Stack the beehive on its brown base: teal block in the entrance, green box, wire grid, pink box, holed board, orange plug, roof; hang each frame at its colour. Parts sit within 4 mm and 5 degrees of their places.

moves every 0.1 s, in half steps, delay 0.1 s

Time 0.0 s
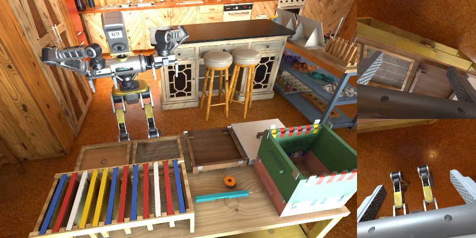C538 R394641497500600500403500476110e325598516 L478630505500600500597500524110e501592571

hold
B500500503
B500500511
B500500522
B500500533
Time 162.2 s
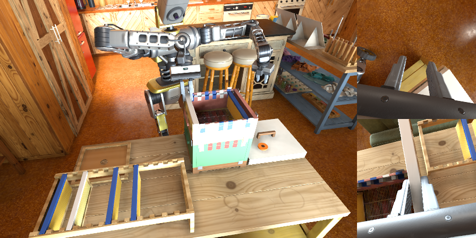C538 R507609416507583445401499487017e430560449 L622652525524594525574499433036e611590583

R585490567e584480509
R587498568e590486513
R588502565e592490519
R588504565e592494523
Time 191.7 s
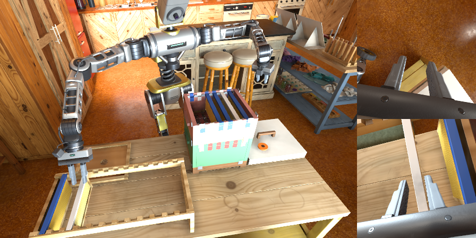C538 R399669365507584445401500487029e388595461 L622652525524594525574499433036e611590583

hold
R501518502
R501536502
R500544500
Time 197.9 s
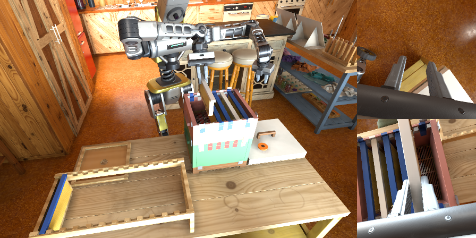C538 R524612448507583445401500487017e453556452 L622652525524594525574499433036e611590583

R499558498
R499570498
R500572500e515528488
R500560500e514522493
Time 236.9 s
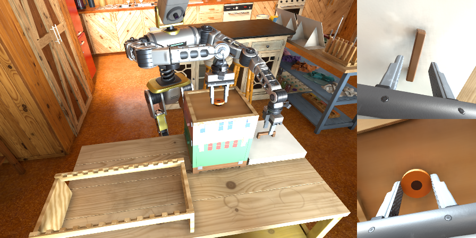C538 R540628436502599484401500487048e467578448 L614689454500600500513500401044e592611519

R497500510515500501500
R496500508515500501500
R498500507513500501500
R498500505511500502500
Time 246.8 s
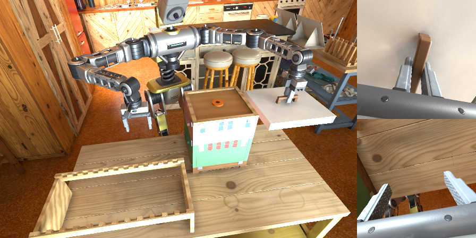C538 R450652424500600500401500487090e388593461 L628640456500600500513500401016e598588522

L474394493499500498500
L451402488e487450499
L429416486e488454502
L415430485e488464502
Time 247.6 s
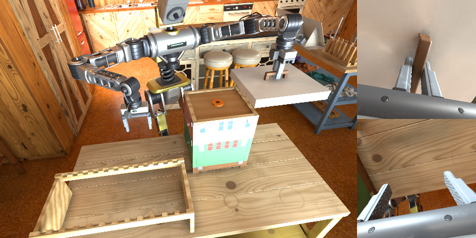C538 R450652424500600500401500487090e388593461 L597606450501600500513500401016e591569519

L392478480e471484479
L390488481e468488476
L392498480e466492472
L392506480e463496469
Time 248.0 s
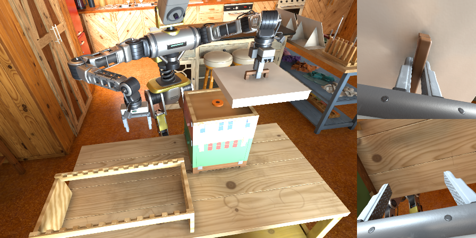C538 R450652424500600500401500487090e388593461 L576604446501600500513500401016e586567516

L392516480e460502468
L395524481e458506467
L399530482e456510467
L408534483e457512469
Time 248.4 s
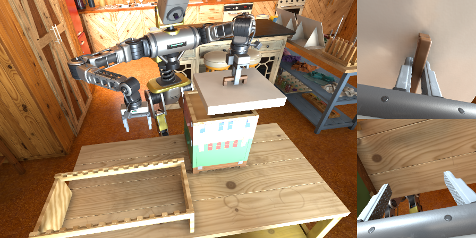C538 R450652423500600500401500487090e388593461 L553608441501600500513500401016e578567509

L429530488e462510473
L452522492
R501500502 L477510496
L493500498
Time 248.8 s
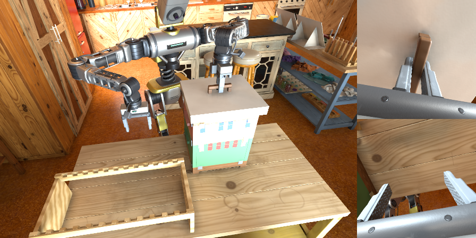C538 R450652424500600500401500487090e388593461 L540615438501600500513500401016e570569503

hold
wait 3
L501496504
hold
hold
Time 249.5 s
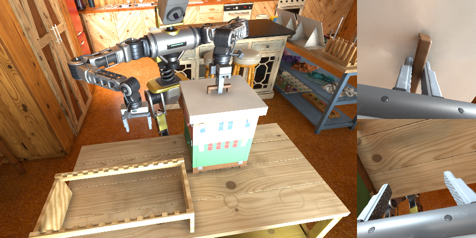C538 R450652424500600500401500487090e388593461 L540615438501600500513500401016e570570503

hold
L501506502
L499516503499500503500
L501524502
L501524502
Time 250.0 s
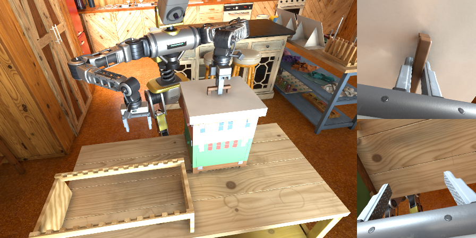C538 R450652424500600500401500487090e388593461 L539617438500600500513500401016e571571503

L501526502
L500526500
L500520500
L498516501500500500516
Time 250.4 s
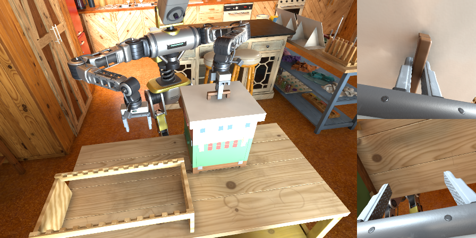C538 R450652424500600500401500487090e388593461 L540623438500600499513499401016e573574503

L500508500
hold
hold
L500498500
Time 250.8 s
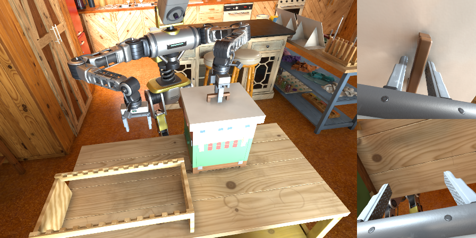C538 R450652424500600500401500487090e388593461 L540626438500600499513499401032e573575503

L498482501
L499462503500500500540
L503442507500500500540e494464507
L508430516500500500540
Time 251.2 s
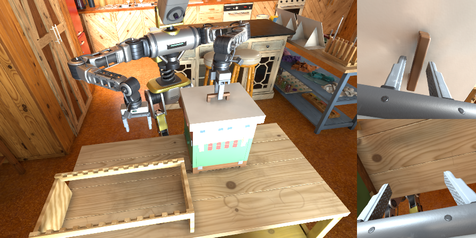C538 R450652424500600500401500487090e388593461 L540620439500600499513499401052e573574503

L522434541500500500523
L535450566
L543470580
L545488586
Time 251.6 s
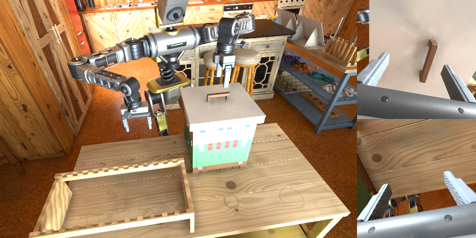C538 R450652424500600500401500487090e388593461 L545607449500600499513499401090e579566510

L542500585e567496567
L541508581e559500566
L532508563
L522506541
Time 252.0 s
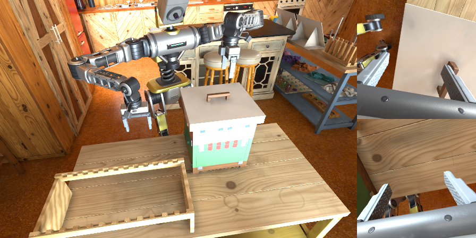C538 R450652424500600500401500487090e388593461 L554608467500600499513499401090e593565524

L510504520
hold
hold
hold
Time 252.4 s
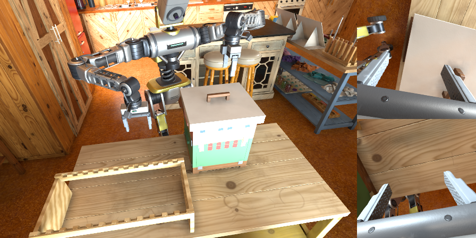C538 R450652424500600500401500487090e388593461 L555608471500600499513499401090e597567529

hold
hold
hold
L499502498
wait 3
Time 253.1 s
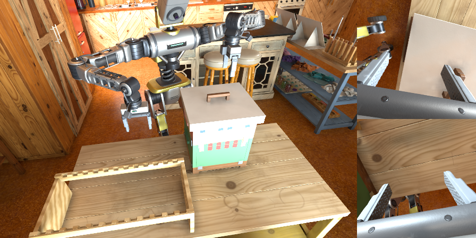C538 R450652424500600500401500487090e388593461 L555609471500600499513499401090e597567529

hold
hold
hold
hold
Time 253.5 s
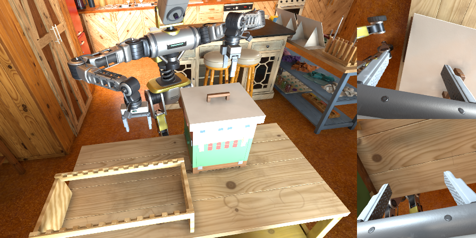C538 R450652424500600500401500487090e388593461 L555609471500600499513499401090e597567529

hold
hold
hold
hold
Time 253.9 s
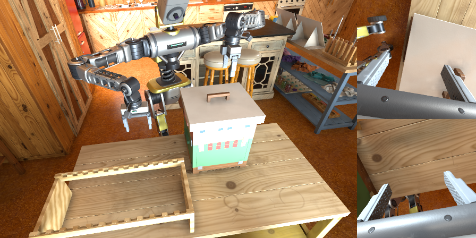C538 R450652424500600500401500487090e388593461 L555609471500600499513499401090e597567529

done
